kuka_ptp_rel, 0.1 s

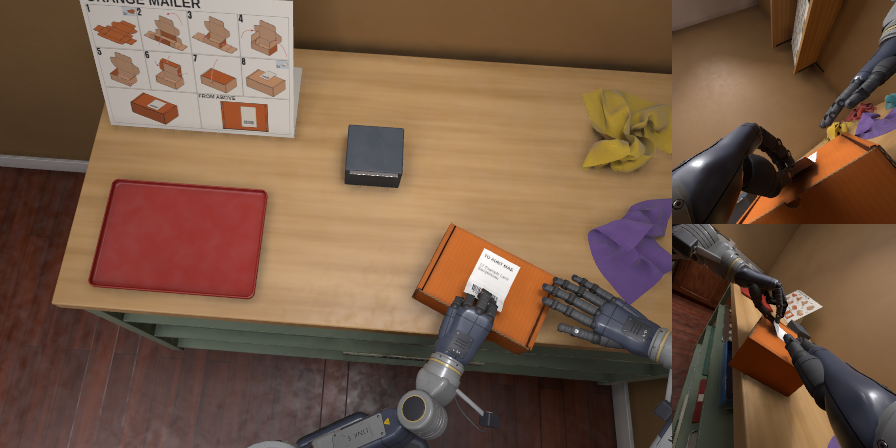R joints 40 45 -29 77 83 -99 -65, 517 -196 925, 9 37 -93, 22 90 38, 30, tips 55 104 74, 27 143 97, 4 154 102, -17 144 98, -40 123 85. L joints -29 1 -16 115 -62 -43 53, 486 -13 966, 80 -11 -59, -58 8 -81, 0, tips 15 -41 123, 23 -51 125, 6 -52 124, -10 -43 56, -22 -42 50. Torso joints 529. Base. Camera 191 168 1941, 32 12 -94, 37 -93 1

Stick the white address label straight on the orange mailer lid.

R: PTP_REL {A1 -1.54, A2 -0.74, A3 -0.43, A4 0.61, A5 -0.87, A6 1.67, A7 0.77}
L: SET_thumb({thumb_x 0.0, thumb_y 4.1, thumb_z 1.0})
L: SET_index({index_x 0.1, index_y -3.0, index_z 1.0})
L: SET_middle({middle_x -0.2, middle_y -2.1, middle_z 1.0})
